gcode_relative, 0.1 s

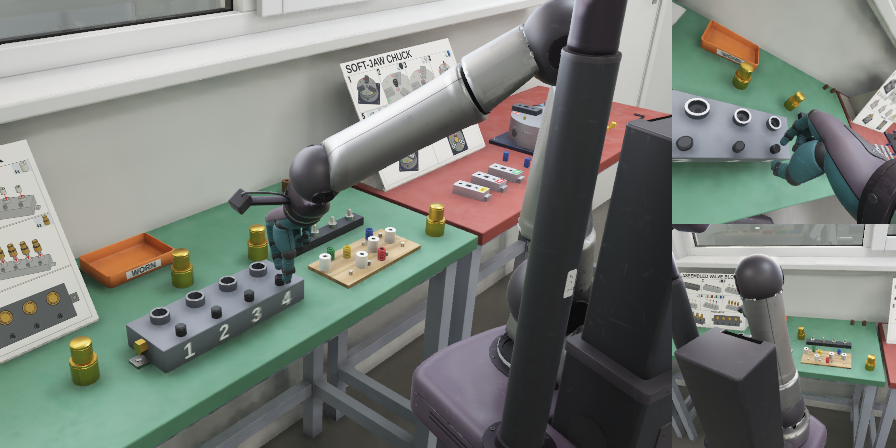R 389 246 76, 1 0 -100, 99 -16 1, 15, tips 15 26 124, 15 68 125, 6 44 74, -10 41 66, -21 39 60. Base. Camera -491 683 644, 77 -47 -44, -51 -86 2

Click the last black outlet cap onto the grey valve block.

G91 G1 X-1.3 Y0.2 Z-2.1
